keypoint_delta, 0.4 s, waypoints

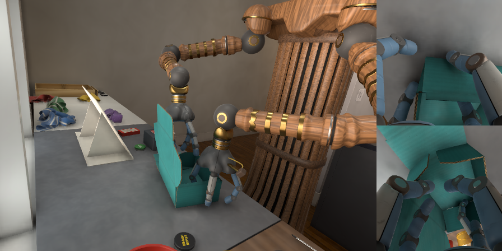R -3 345 816, 9 97 -21, 63 -22 -75, 114, tips 0 -24 179, 25 0 179, 0 109 179, -25 0 178. L 128 440 649, -5 100 -3, -24 -4 -97, 71, tips 0 31 186, 60 -1 175, 8 -61 175, -39 -4 180. Base. Camera 1323, 3 29 96, 99 -11 0

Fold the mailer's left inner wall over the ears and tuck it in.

R512517495582509482456462439t500500500i500500499m500500500r500501499 L500501500501500504499499496t500497499i500500500m500500500r506504498 B500500500
